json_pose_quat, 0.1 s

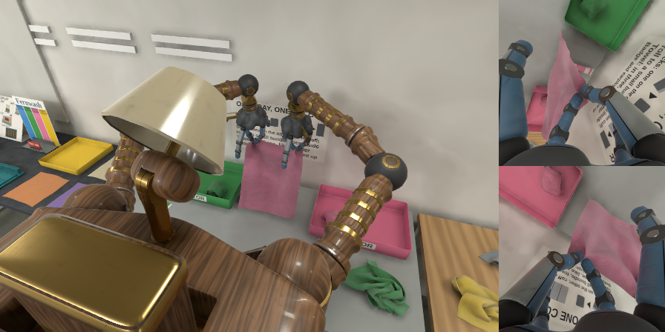R 812 -94 1227, 25 0 -97, 16 99 4, 1, tips 0 -10 180, 115 0 177, 1 11 180, -115 0 177. L 809 98 1228, 25 0 -97, 28 96 7, 2, tips 0 10 180, 116 0 177, -1 -11 180, -116 0 177. Base. Camera -243 -282 1908, 75 29 -60, 35 -94 -1
{"right": {"position": [0.812, -0.094, 1.227], "rotation": [0.124, 0.084, 0.989, 0.010], "gripper": 0.001, "thumb": [0.000, -0.010, 0.180], "index": [0.115, 0.000, 0.177], "middle": [0.001, 0.011, 0.180], "ring": [-0.115, 0.000, 0.177]}, "left": {"position": [0.809, 0.098, 1.228], "rotation": [0.123, 0.143, 0.982, 0.020], "gripper": 0.002, "thumb": [0.000, 0.010, 0.180], "index": [0.116, 0.000, 0.177], "middle": [-0.001, -0.011, 0.180], "ring": [-0.116, 0.000, 0.177]}, "base": [0.000, 0.000, 0.000]}

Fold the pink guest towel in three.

{"right": {"gripper": 0.000, "thumb": [0.000, 0.008, 0.169], "middle": [0.000, -0.014, 0.164], "ring": [-0.116, 0.000, 0.177]}, "left": {"gripper": 0.000, "thumb": [0.000, -0.008, 0.169], "index": [0.115, 0.000, 0.177], "middle": [0.000, 0.013, 0.164], "ring": [-0.115, 0.000, 0.177]}}
